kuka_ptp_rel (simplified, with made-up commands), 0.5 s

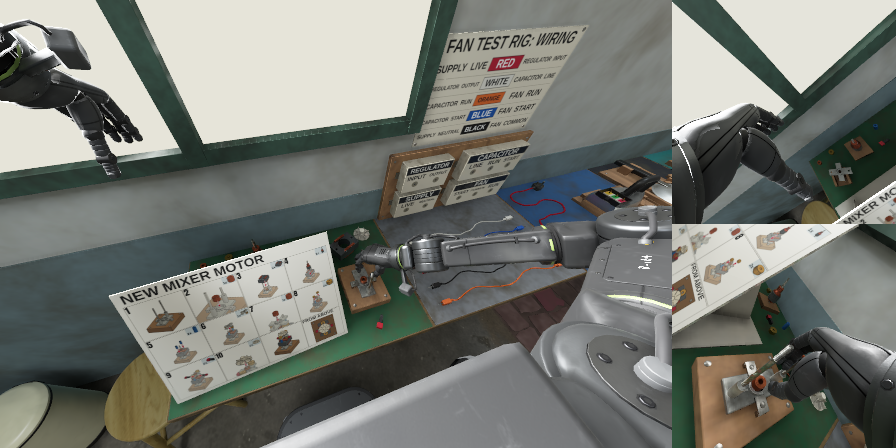R joints 72 74 -112 124 23 -20 48, 407 -205 897, 12 12 -98, 73 66 17, 24, tips 12 21 105, 20 58 106, 6 58 106, -9 34 55, -18 33 50. L joints 149 44 -124 109 100 -68 59, 499 177 1287, 0 0 -100, -100 0 0, 81, tips 13 10 103, 18 -89 104, 3 -90 105, -11 -90 102, -24 -88 86. Torso joints 791. Base. Camera 128 -25 1459, 63 -20 -75, -31 -95 0

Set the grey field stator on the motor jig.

R: PTP_REL {A1 12.82, A2 4.96, A3 -1.37, A4 6.72, A5 20.90, A6 -6.15, A7 -14.65}
L: PTP_REL {A1 -0.06, A2 -0.05, A3 0.00, A4 -0.09, A5 0.01, A6 0.02, A7 -0.04}
